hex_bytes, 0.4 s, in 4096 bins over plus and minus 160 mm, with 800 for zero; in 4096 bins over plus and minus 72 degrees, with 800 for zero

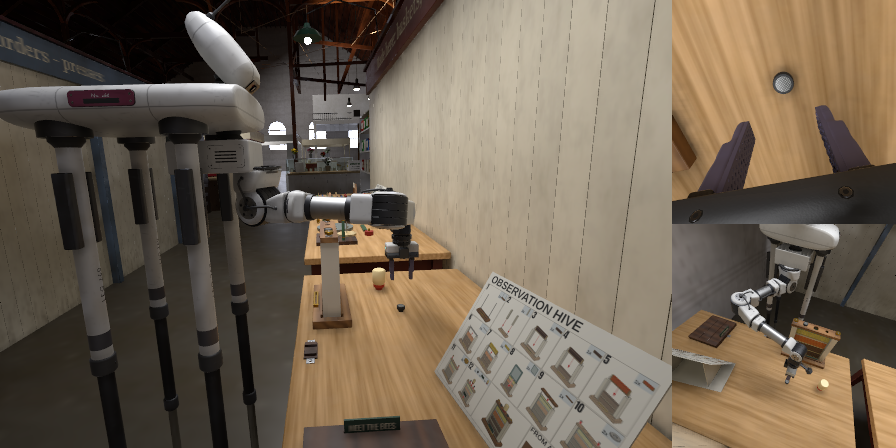R 221 423 1175, 0 100 0, 100 0 4, 55. Base. Camera 560, -1 19 98, 100 3 0

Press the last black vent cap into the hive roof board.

7FE7F7B8D7FC7FE7F97F4800800800
